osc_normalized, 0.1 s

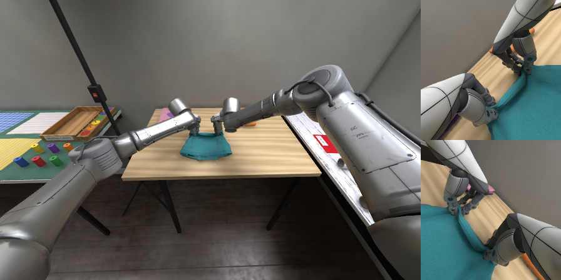R 824 -61 36, 0 0 -100, 94 33 0, 1, tips 16 38 136, 22 54 136, 7 56 135, -12 52 131. L 823 62 35, 0 0 -100, -94 33 0, 1, tips 17 -39 135, 24 -56 136, 7 -57 136, -11 -52 132. Base. Camera 142 -2 559, 76 -2 -65, -3 -100 0

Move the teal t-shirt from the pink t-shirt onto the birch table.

[0.010, 0.000, 0.000, 0.000, 0.000, 0.000, 1.00, -0.006, -0.075, 0.025, 0.012, 0.055, 0.012, 0.001, 0.038, 0.006, 0.000, 0.033, 0.000, 0.010, -0.005, 0.001, 0.000, 0.000, 0.000, 1.00, -0.012, 0.069, 0.019, 0.012, -0.062, 0.013, 0.003, -0.044, 0.006, 0.000, -0.038, 0.005, 0.000, 0.000, 0.000]
